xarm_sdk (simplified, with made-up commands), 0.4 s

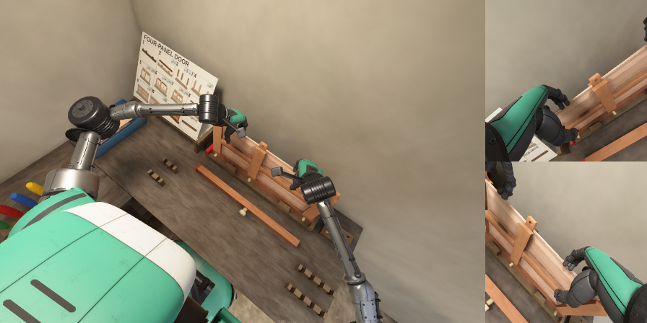R 532 -142 327, 5 4 -100, 96 26 6, 50, tips 16 16 125, 23 82 125, 5 80 125, -10 40 66, -21 39 60. L 536 118 335, -1 -4 -100, -100 7 1, 49, tips 15 -16 125, 23 -79 125, 6 -79 125, -10 -40 64, -21 -39 58. Base. Camera 139 -117 964, 45 21 -87, 59 -80 12
right.set_servo_cartesian([532.2, -141.8, 326.5, 176.7, -1.7, 105.2])
right.set_gripper_position(442)
right.move_thumb(15.8, 15.9, 124.6)
right.move_index(22.9, 81.8, 125.2)
right.move_middle(4.6, 79.7, 125.1)
right.move_ring(-10.3, 40.3, 65.9)
right.move_little(-21.4, 39.0, 60.1)
left.set_servo_cartesian([536.2, 117.6, 335.1, 179.5, -2.3, -94.1])
left.set_gripper_position(429)
left.move_thumb(15.0, -15.5, 124.6)
left.move_index(23.2, -78.9, 125.4)
left.move_middle(5.6, -79.1, 125.0)
left.move_ring(-9.9, -40.3, 64.0)
left.move_little(-21.4, -39.4, 58.3)
base.move(0.0, 0.0, 0.0)

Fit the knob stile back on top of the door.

right.set_servo_cartesian([482.8, -163.6, 251.2, 176.0, 0.6, 102.8])
right.set_gripper_position(443)
right.move_thumb(15.7, 15.0, 124.5)
right.move_index(23.9, 78.7, 125.2)
right.move_middle(5.8, 79.1, 125.7)
right.move_ring(-10.4, 40.3, 66.0)
right.move_little(-21.3, 39.4, 59.4)
left.set_servo_cartesian([480.2, 112.5, 260.5, 181.9, -1.3, -92.4])
left.set_gripper_position(439)
left.move_thumb(15.0, -15.2, 124.2)
left.move_index(23.6, -79.5, 125.3)
left.move_middle(6.3, -79.4, 125.0)
left.move_ring(-9.9, -40.4, 65.3)
left.move_little(-21.4, -39.3, 59.3)
base.move(0.1, 0.1, 0.0)
